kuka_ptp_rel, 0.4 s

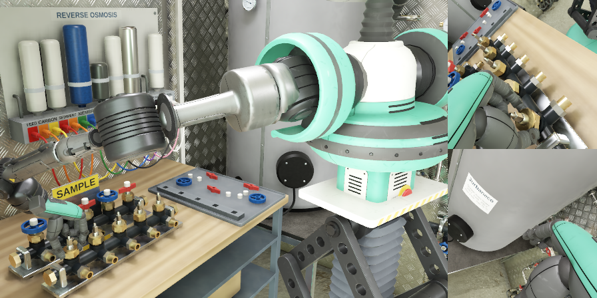R joints 66 118 -16 137 106 -94 58, 265 -355 486, -1 0 -100, 88 -48 -1, 96, tips 15 -12 123, 21 106 124, 4 106 125, -13 107 122, -28 104 102. L joints 53 81 -77 58 135 -79 -118, 343 554 84, 0 0 -100, -15 99 0, 14, tips 19 -26 124, 15 -65 125, 6 -44 65, -10 -41 57, -22 -41 52. Torso joints 336. Base. Camera -505 753 597, 77 -56 -32, -58 -81 1

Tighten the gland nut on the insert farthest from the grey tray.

R: PTP_REL {A1 -0.05, A2 -0.04, A3 0.32, A4 -0.10, A5 0.14, A6 -0.18, A7 -0.01}
L: PTP_REL {A1 7.61, A2 -5.14, A3 -6.33, A4 -6.31, A5 -4.77, A6 -8.64, A7 -10.52}
L: GRIP(0.1)
L: SET_thumb({thumb_x -1.3, thumb_y 0.4, thumb_z 0.0})
L: SET_middle({middle_x 0.1, middle_y -1.0, middle_z -1.0})
L: SET_ring({ring_x -1.0, ring_y -0.8, ring_z -0.4})
SET_torso({t1 -0.9})
